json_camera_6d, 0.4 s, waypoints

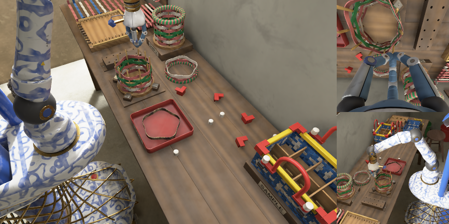R -131 -292 983, 1 64 77, 2 -77 64, 0, tips 0 -8 147, 6 3 148, -6 3 148. Base. Camera 757, -1 -63 -77
{"arm": {"position": [-0.131, -0.292, 0.983], "rotation": [-1.000, -0.004, 0.020, 0.015, -0.770, 0.638], "gripper": 0.000, "thumb": [0.000, -0.008, 0.147], "index": [0.006, 0.003, 0.148], "middle": [-0.006, 0.003, 0.148]}, "base": [0.000, 0.000, 0.000]}

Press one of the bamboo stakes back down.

{"arm": {"position": [-0.131, -0.283, 0.994], "rotation": [-1.000, -0.004, 0.020, 0.015, -0.770, 0.638], "gripper": 0.000, "thumb": [0.000, -0.004, 0.145], "index": [-0.001, 0.000, 0.144], "middle": [0.001, 0.000, 0.144]}, "base": [0.000, 0.000, 0.000]}
